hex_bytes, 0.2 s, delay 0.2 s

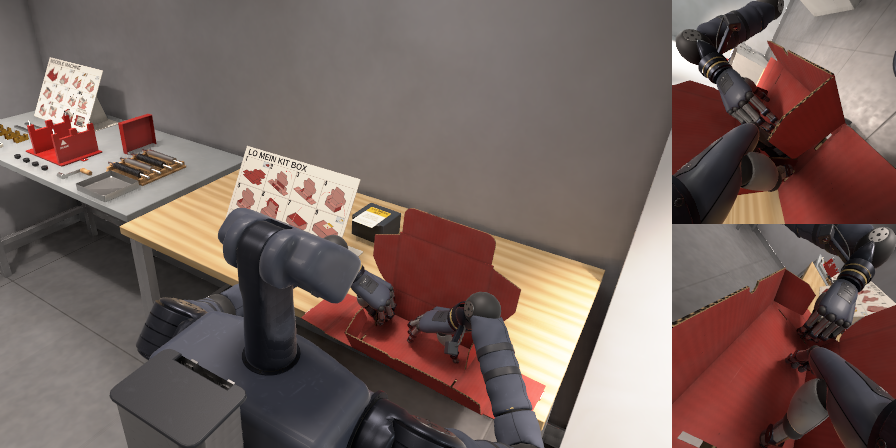R 253 882 954, 14 97 20, -81 -1 59, 96, tips 14 -10 123, 20 107 123, 3 107 125, -12 107 122, -28 104 102. L 126 871 1049, 22 94 28, -80 0 61, 0, tips 15 -43 124, 22 -55 126, 5 -54 124, -12 -52 121, -27 -51 109. Base. Camera 1696, 1 50 87, 100 -2 0

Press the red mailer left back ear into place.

80080080080080080018D8008008008067C281280C7FE8038008008008008008007FE7FE809800800800FFF8008008008008008008008008008037EF802800800800800800800
